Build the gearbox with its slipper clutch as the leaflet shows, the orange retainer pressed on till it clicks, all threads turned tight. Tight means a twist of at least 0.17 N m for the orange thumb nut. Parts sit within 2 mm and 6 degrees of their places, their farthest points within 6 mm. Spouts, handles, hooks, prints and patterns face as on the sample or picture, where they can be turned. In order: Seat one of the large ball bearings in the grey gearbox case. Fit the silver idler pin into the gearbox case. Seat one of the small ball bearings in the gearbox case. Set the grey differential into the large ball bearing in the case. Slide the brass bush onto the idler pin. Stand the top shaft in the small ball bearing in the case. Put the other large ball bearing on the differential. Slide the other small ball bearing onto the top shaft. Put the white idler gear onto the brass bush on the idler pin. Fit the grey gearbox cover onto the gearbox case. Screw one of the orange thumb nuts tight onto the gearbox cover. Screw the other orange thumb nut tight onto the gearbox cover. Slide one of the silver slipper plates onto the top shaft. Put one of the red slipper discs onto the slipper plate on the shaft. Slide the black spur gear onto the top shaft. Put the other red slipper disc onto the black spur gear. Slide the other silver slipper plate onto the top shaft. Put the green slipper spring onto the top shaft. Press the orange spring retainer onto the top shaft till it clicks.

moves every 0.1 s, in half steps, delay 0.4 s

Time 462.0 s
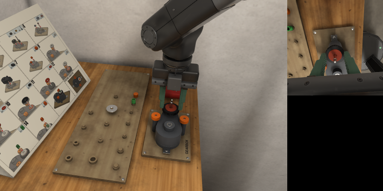C537 R522607380500600500599500484040e549478326

R427494522
R412508525
R406516527
R408524529
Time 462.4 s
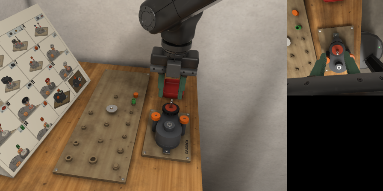C537 R519598381500600500599500484040e552475322

R412534527
R420542523
R431550520
R449552515
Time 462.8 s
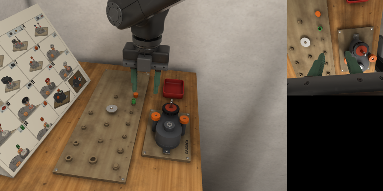C537 R499600387500600500599500484047e538484329

R471548508
R488538503
R498526500
R502514500
